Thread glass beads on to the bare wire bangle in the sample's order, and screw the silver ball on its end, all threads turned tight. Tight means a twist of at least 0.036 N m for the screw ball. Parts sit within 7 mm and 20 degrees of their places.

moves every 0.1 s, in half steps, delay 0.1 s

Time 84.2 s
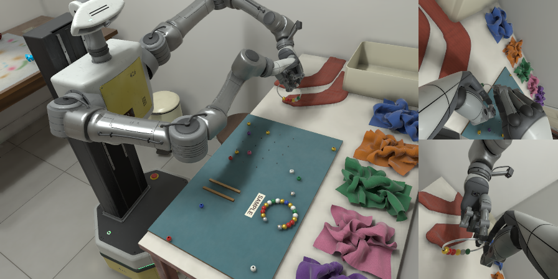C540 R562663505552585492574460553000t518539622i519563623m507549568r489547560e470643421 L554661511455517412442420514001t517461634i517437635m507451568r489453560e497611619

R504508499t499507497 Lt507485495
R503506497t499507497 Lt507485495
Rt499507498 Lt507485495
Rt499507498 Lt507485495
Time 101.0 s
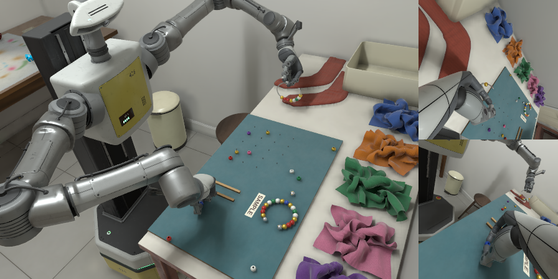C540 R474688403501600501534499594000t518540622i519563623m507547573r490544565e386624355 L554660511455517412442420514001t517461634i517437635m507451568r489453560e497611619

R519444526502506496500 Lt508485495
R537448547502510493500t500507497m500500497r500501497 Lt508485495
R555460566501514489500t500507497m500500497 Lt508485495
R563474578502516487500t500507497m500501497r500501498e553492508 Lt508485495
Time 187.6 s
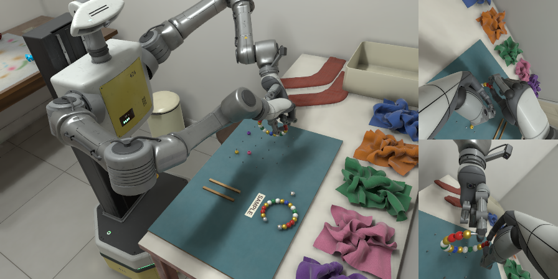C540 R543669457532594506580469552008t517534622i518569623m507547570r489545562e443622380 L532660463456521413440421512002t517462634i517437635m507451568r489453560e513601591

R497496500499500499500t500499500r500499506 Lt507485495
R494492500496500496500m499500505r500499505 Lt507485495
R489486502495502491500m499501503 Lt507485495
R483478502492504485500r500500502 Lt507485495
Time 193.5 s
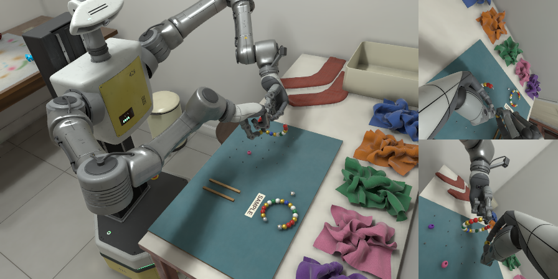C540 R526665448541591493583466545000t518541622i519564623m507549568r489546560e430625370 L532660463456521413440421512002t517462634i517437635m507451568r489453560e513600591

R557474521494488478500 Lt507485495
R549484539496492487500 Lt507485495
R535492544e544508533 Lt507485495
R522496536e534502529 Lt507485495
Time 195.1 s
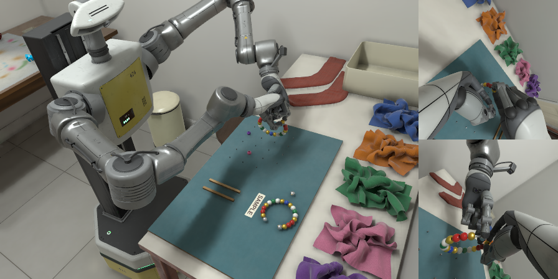C540 R541665457551586494575459552000t518541622i519564623m507549568r489546560e441631377 L532660463456521413440421512002t517462634i517437635m507451568r489453560e513601591

Rt500507497 Lt507485495
Rt500507498 Lt507485495
Rt500507498 Lt507485495
Rt500507498 Lt507485495
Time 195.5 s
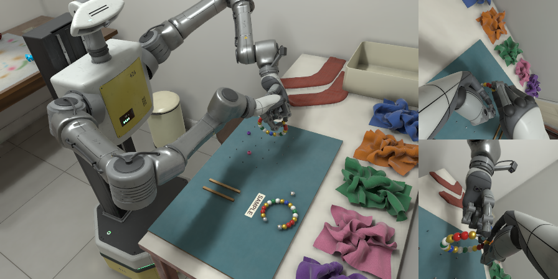C540 R542665457551586494575459552000t518541622i519564623m507549568r489546560e441632377 L532660463456521413440421512002t517462634i517437635m507451568r489453560e513601591

R500502500t500507497 Lt507485495
R501508499t500507497 Lt507485495
R504510499504498507500t500507497 Lt507485495
R506506497509496516500t500507497 Lt507485495
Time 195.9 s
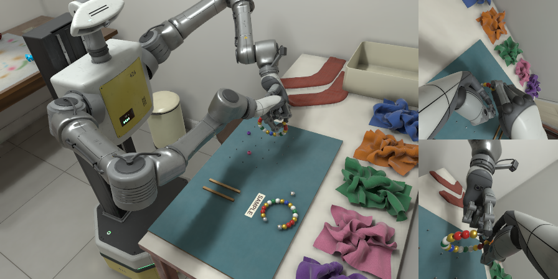C540 R542667457550587495575460552000t518541622i519564623m507549568r489546560e442632378 L532660463456521413440421512002t517462634i517437635m507451568r489453560e513601591

R504502499510496520500t500507498 Lt507485495
R503502497509496519500t500507498 Lt507485495
R501500499506498513500t500507498 Lt507485495
Rt500507497 Lt507485495
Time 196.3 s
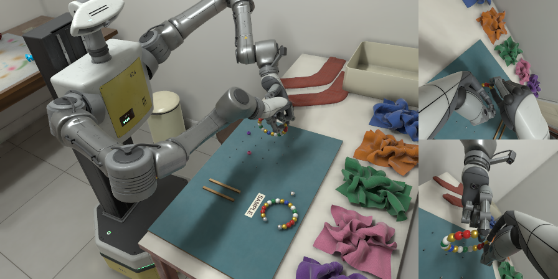C540 R543668457538592502579467552000t518541622i519564623m507549568r489546560e442626379 L532660463456521413440421512002t517461634i517437635m507451568r489453560e513601591

R497498500t500507497 Lt507485495
Rt500507497 Lt507485495
Rt500506498i501495498 Lt507485495
Rt500502499i500498499 Lt507485495
Rt500499500i500501500 Lt507485495
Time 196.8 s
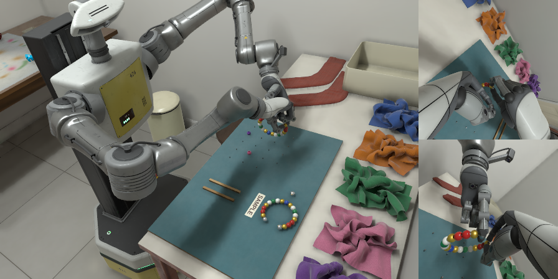C540 R543668457538593502579467552000t518541622i519564623m507549568r489546560e442625379 L532660463456521413440421512002t517462634i517437635m507451568r489453560e513601591

Lt507485495
Rt500499500 Lt507485495
Ri500501500 Lt507485495
Rt500498500i500503500 Lt507485495
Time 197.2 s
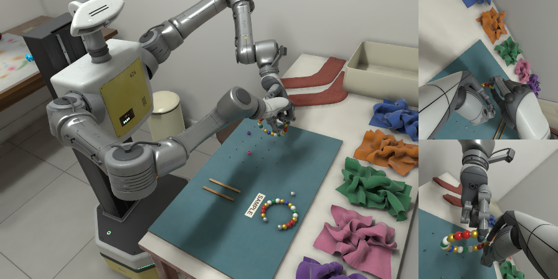C540 R543668457538593502579467552002t518539622i519566623m507549568r489546560e442625379 L532660463456521413440421512002t517462634i517437635m507451568r489453560e513601591

Rt499493500i499505500m500499503r500499503 Lt507485495
Rm500499506r500499506 Lt507485495
Ri499501500m500500506r500499506 Lt507485495
Ri500499500m500500507r500499506 Lt507485495
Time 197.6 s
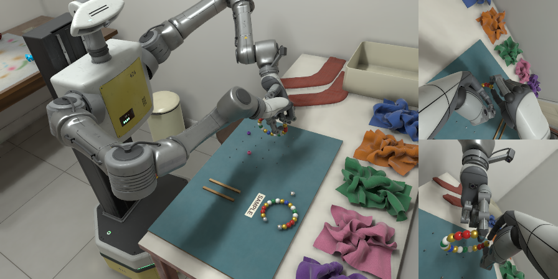C540 R543668457538593502579467552010t517533622i518571623m507548572r489545564e442625379 L532660463456521413440421512002t517462634i517437635m507451568r489453560e513601591

R492492500497500494500m500500506r500499505 Lt507485495
R487482501495500488500m500500502r500499504 Lt507485495
R479472500492502483500m500500502 Lt507485495
R472466496490504480500m500500502e484510482 Lt507485495
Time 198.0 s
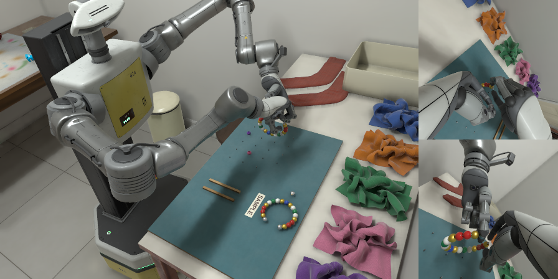C540 R542666457543590499577464552010t517532622i518570623m507548577r489544570e441627377 L532660463456521413440421512002t517462634i517437635m507451568r489453560e513601591

R461476463492506483500r500500501e461510466 Lt507485495
R453494427496506490500m500500502e435510449 Lt507485495
R462514408503512503500e434504454 Lt507485495
R483522410506522513500 Lt507485495
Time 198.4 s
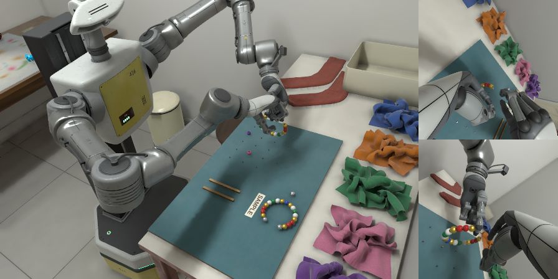C540 R534662447551586493575459551010t517532622i518570623m507547580r489544571e430628369 L532661463456521413440421512002t517462634i517437635m507451568r489453560e513601591

R502526425510528520500 L501498510497500503500t507485495
R513526437510530523500 L505500523493500504500t507485495
R514526444510530523500 L507502534488500505500t507485495e494518529
R515524446510532523500 L505500538486500505500t507485495
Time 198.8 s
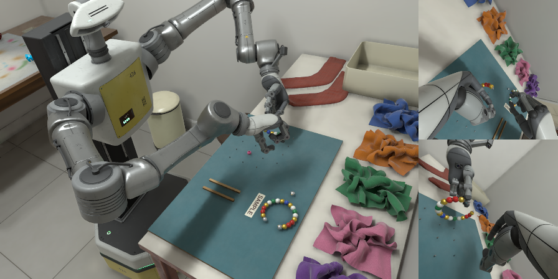C540 R535668431537593492589467532010t517532622i518570623m507547580r489544571e427626368 L533661466455517412442420514002t517462634i517437635m507451568r489453560e512603595

R514524444512532522500 L505500536487500506500t507485495
R517526444510530520500 L504502529490500507500t507485495
R517526441510530520500 L502500517t507485495
R516524443510530520500 Lt507485495
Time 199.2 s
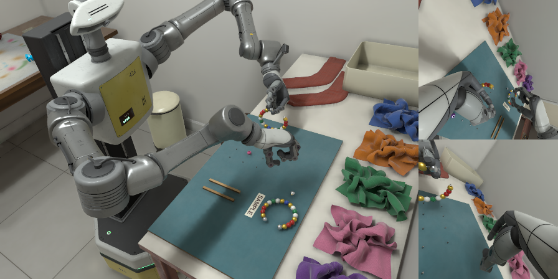C540 R537675420520598494598481508010t517532622i518570623m507547580r489544571e430625369 L535661473455507411446419521002t517462634i517437635m507451568r489453560e510609602

R512522448509530519500 Lt507485495
R512520454508526517500 Lt507485495
R510516464505520514500 Lt507485495
R506510473504514510500e516494512 Lt507485495
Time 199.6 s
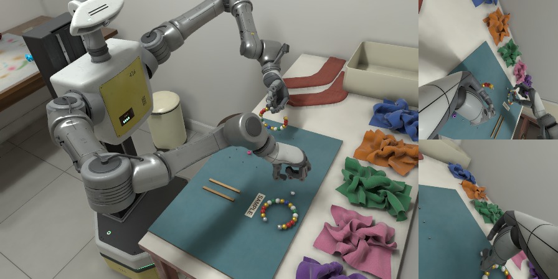C540 R540680409505600498599495488010t517532622i518570623m507547580r489544571e433624371 L535661473455507411445419521002t517462634i517437635m507451568r489453560e510609602

R501504486503508506500 Lt507485495
Lt507485495
Lt507485495
Lt507485495
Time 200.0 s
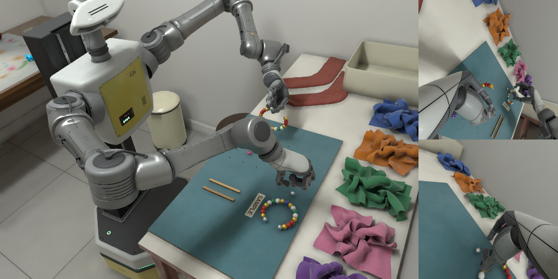C540 R541681407501600500598499483010t517532622i518570623m507547580r489544571e434623372 L535661473455507411445419521002t517462634i517437635m507451568r489453560e510609602

R499500499 Lt507485495
R499516501 Lt507485495
R499536501 Lt507485495
R499544501 Lt507485495
R499538501 Lt507485495
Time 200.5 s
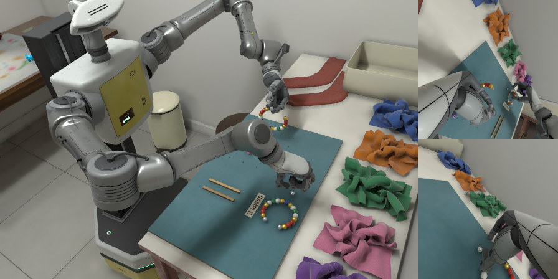C540 R541686407501600500598499483010t517532622i518570623m507547580r489544571e434627372 L535661473455507411446419521002t517462634i517437635m507451568r489453560e510609602

R497530503 Lt507485495
R497522503 Lt507485495
R497512500 Lt507485495
Lt507485495
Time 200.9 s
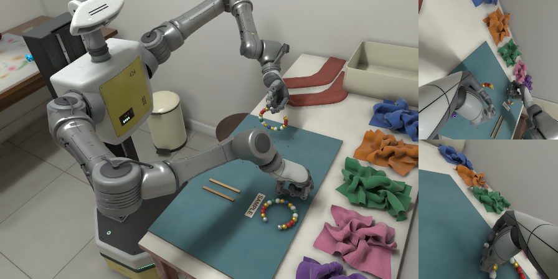C540 R541692407501600500599499483010t517532622i518570623m507547580r489544571e435631372 L535661473455507411445419521002t517462634i517437635m507451568r489453560e510609602

Lt507485495
Ri500500501 Lt507485495
Rt500501500 Lt507485495
R497500500t501505500i501496500 Lt507485495
Ri501495500 Lt507485495
Rt501505500i500495500 Lt507485495
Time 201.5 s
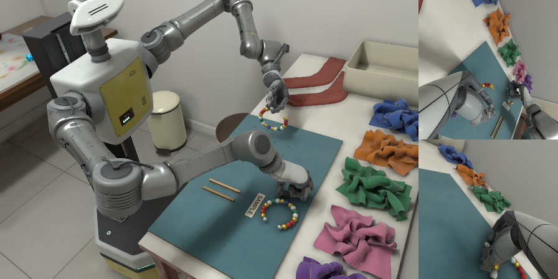C540 R541692407501600500598499483005t517535622i519567624m507547580r489544571e435631372 L535661473455507411445419521002t517462634i517437635m507451568r489453560e510609602

Rt501505500i500495500 Lt507485495
R497500500t501505500i500495500 Lt507485495
Rt500502500i500498500 Lt507485495
Rt500502499i500497499m500500499r500500499 Lt507485495
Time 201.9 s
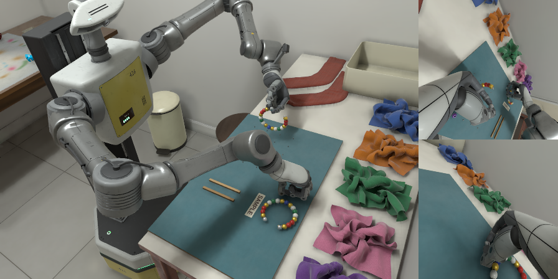C540 R541692407501600500598499483001t518539623i518565624m507547580r489544571e435631372 L535661473455507411445419521002t517462634i517437635m507451568r489453560e510609602

Rt500505498i501494497m500500497r500500497 Lt507485495
Rt501507497i502492496m500500496 Lt507485495
Rt500507497r500500497 Lt507485495
R497494500t500508497i501493497m500500497r500500497 Lt507485495
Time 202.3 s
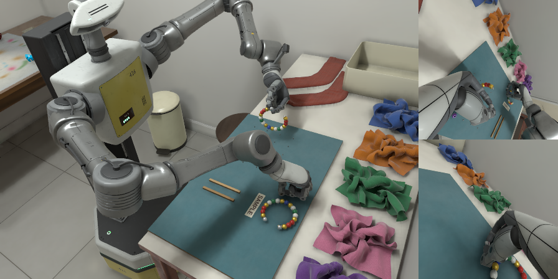C540 R541692407501600500598499483000t518540622i519563623m507547576r489544568e435631372 L535661473455507411446419521002t517462634i517437635m507451568r489453560e510609602

R497484500t501507498m500500497r500500497 Lt507485495
R499470501t501507498m500500497r500500497 Lt507485495
R497460503499500499500t500507498m500500497r500501497e500472503 Lt507485495
R495446515496494496500 Lt507485495
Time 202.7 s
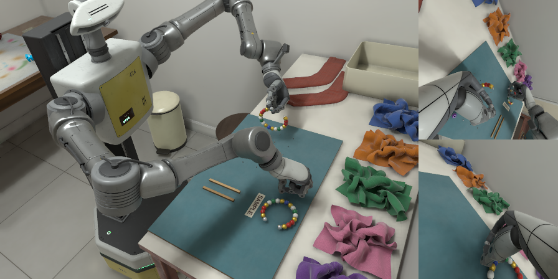C540 R541687407502600499598498483000t518540622i519563623m507547573r489544564e434627372 L535661473455507411446419521002t517462634i517437635m507451568r489453560e510609602

R493436531493488493500t500507498m500500497r500501497 Lt507485495
R489440548491480490500 Lt507485495
R486454562488474487500t500507497m500500497r500501498 Lt507485495
R485464570487470485500 Lt507485495
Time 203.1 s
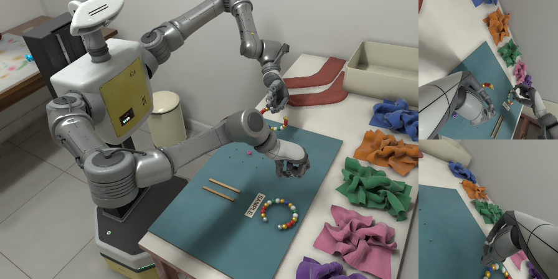C540 R539676416509599493599490496000t518540622i519563623m507547570r489545561e434622372 L535661473455507411445419521002t517462634i517437635m507451568r489453560e510609602

R487468572487468485500t500507497m500501498r499501499 Lt507485495
R487468572485468484500 Lt507485495
R485468570485470484500 Lt507485495
R484470569488470484500e510494508 Lt507485495
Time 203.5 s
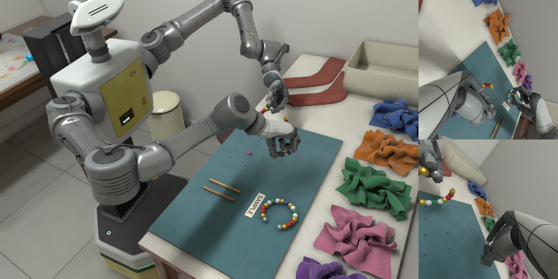C540 R538669431523596486596480520000t518540622i519564623m507548568r488546560e435621373 L535661473455507411446419521002t517462634i517437635m507451568r489453560e510609602

R484470569488470484500e511492509 Lt507485495
R484470569487470485500e512492511 Lt507485495
R485470570487470485500e515494513 Lt507485495
R492472577487470485500e524496521 Lt507485495
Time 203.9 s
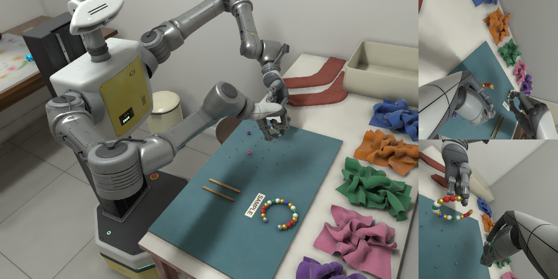C540 R536663446537591483586473543000t518540622i519564623m507548568r488546560e437619376 L535661473455507411446419521002t517462634i517437635m507451568r489453560e510609602

R500476584487472485500e534498529 Lt507485495
R513486580492480488500e543502539 Lt507485495
R522494569497490494500 Lt507485495
R523500552499496499500 Lt507485495
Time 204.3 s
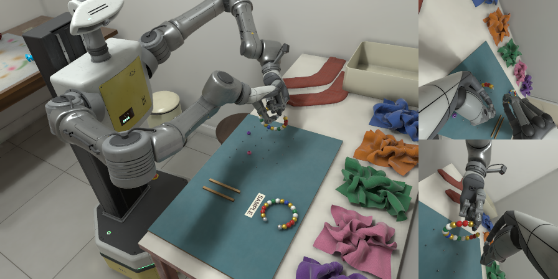C540 R539660462546587483577470557000t518540622i519564623m507548568r488546560e446618383 L535661473455507411446419521002t517462634i517437635m507451568r489453560e510609602

R518502538 Lt507485495
R509502519 L496498498t507485495
Lt507485495
R497498500501500499500 Lt507485495
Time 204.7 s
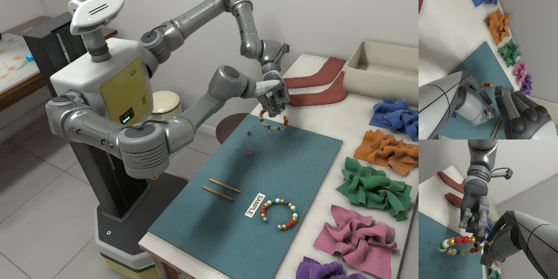C540 R542660467547587482577471557000t518540622i519564623m507548568r488546560e450619387 L535661473455507411446419521002t517462634i517437635m507451568r489453560e510609602

Lt507485495
Lt507485495
R501506499501500501500 Lt507485495
R506514495503502503500 Lt507485495
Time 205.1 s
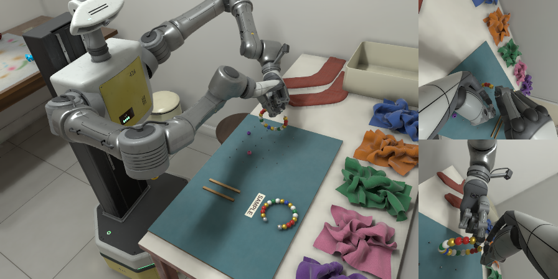C540 R542661467546587483577470557000t518540622i519564623m507548568r488546560e450619387 L535661473455507411446419521002t517462634i517437635m507451568r489453560e510609602

R506516495 Lt507485495
R504512496503500500500 Lt507485495
R503506497t500507498 Lt507485495
R501504499 Lt507485495
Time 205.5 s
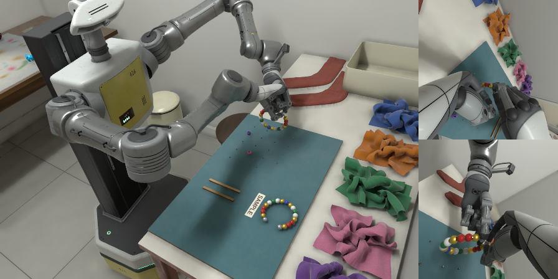C540 R544664467545588484577470556000t518540622i519564623m507548568r488546560e450622387 L535661473455507411446419521002t517462634i517437635m507451568r489453560e510609602

R499502499 Lt507485495
R499502499 Lt507485495
Lt506485495
R499500499t500507497 Lt506485495i503517493
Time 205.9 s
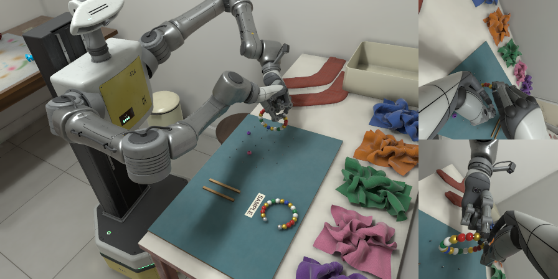C540 R544665467546588484577470556000t518540622i519563623m507548568r488546560e450623387 L535661473455507411446419521002t517461634i517437635m507451568r489453560e510609602

Rt500507497 Lt506486495
Rt500507497 Lt506486495
R497498500500502500500t500507498 Lt506486496
R497498500507516496500t500507498 Lt506486496
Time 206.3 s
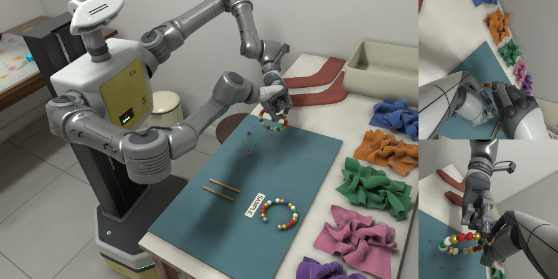C540 R544665467545588484577470556000t518540622i519563623m507548568r488546560e450623387 L535661473455507411446419521001t517461634i517437635m507451568r489453560e510609602

R497498500516532494500t500507498 Lt506486496
R496500498520540492500t500507498e516542515 Lt506486495
R497500500520540492500t500507497 Lt506486495
R497498500514528495500t500507497 Lt506486495
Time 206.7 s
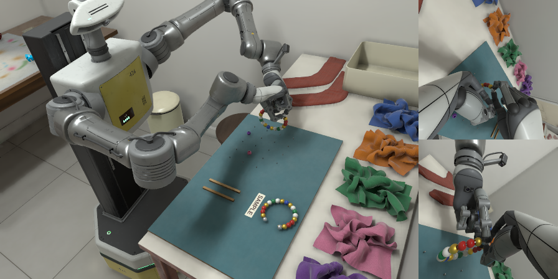C540 R544665466545588484587460530000t518540622i519563623m507548568r488546560e453630390 L535661473455507411446419521001t517461634i517437635m507451568r489453560e510609602

Rt500508497 Lt506486496
Rt500507498 Lt506486496
Rt500507498 Lt506486496
Rt500506498i501495498 Lt506486495
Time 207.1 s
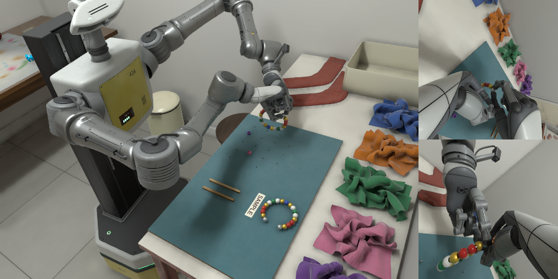C540 R544665467545588484588459525000t518540622i519563623m507548568r488546560e454632390 L535661473455507411446419521001t517461634i517437635m507451568r489453560e510609602

Rt500502499i500498499 Lt506486495
R499498499501502499500t500500499i500501500 Lt506486495
R499498499501504499500t500499500 Lt506486496
Ri500501500 Lt506486496
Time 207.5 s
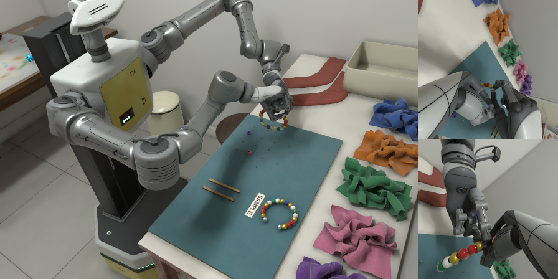C540 R544665466545588484588459523002t518538622i519564623m507548568r488546560e454632391 L535661473455507411446419521001t517461634i517437635m507451568r489453560e510609602

R497498500494490497500t500499500i500501500 Lt506486496
R497500500489474497500t500498500i500503500 Lt506486495
R497500500485466495500t499496500i499504500e481490476 Lt506485495
R496500498485464495500 Lt506485495
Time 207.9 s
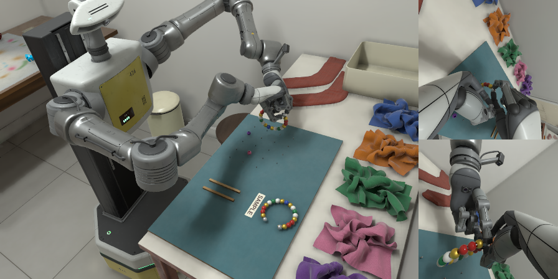C540 R544665467550586485583459539005t517536622i519567623m507548568r488546560e452631388 L535661473455507411446419521002t517462634i517437635m507451568r489453560e510609602

R497498500485464495500i500501500m500499505r500499504 Lt506485495i503517494
R499498499485464495500t500498500m500498508r501497507 Lt506485495
R499498499485464495500m500498508r501497507 Lt506485495
R496498498486466496500m500500507r500499506 Lt506485495
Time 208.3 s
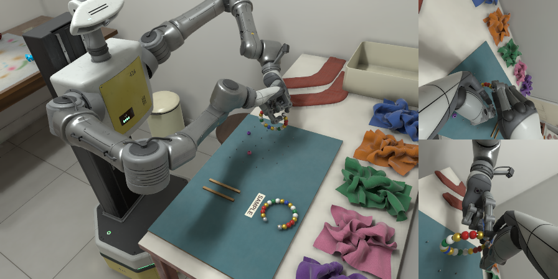C540 R544665467556582488568463563008t517533622i518568623m507546575r489543567e448628384 L535661473455507411446419521002t517461634i517437635m507451568r489453560e510609602

R496498498486466496500r500500504e488468492 Lt506485495
R497498500486464494500m500501503 Lt507485495
R499500499485464495500 Lt507485495
R497498497486466496500r500500501 Lt507485495
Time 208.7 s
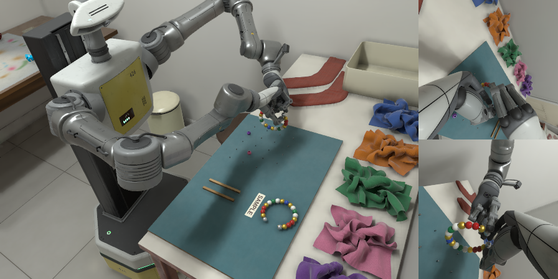C540 R544665467561579494548469582008t517533622i519568623m507547580r489543571e445621383 L535661473455507411445419521002t517461634i517437635m507451568r489453560e510609602

R496496498492478497500 Lt507485495
Lt507485495
R499498499 Lt507485495
Lt507485495
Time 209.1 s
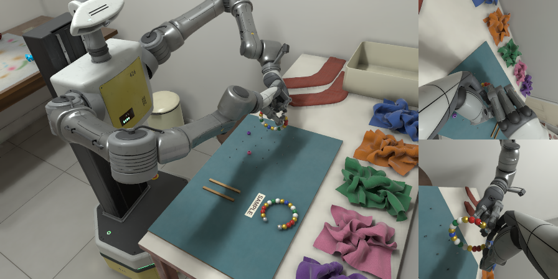C540 R544665467563578497539471587009t517533622i519568623m507547580r489543571e445617383 L535661473455507411446419521002t517461634i517437635m507451568r489453560e510609602

Lt507485495
Re504474510 Lt507485495
Re505450520 Lt507485495
Re503448521 Lt507485495
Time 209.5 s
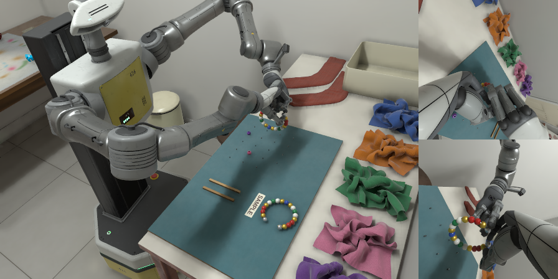C540 R545665467563578497539471587009t517533622i519568623m507547580r489543571e445612384 L535661473455507411446419521002t517461634i517437635m507451568r489453560e510609602

Re503460519 Lt507485495
Re503464519 Lt507485495
Lt507485495
Re505476517 Lt507485495
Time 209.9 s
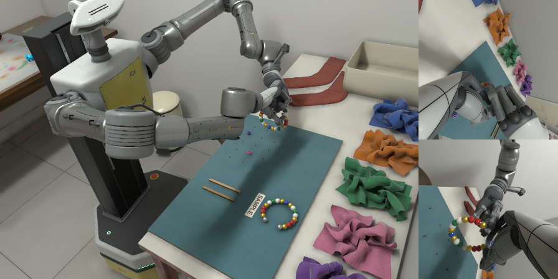C540 R545665467563578497540471587009t517533622i519568623m507547580r489543571e445605388 L535661473455507411446419521002t517461634i517437635m507451568r489453560e510609602

Lt507485495
Re506482516 Lt507485495
Lt507485495
R499498499499500501500 Lt507485495
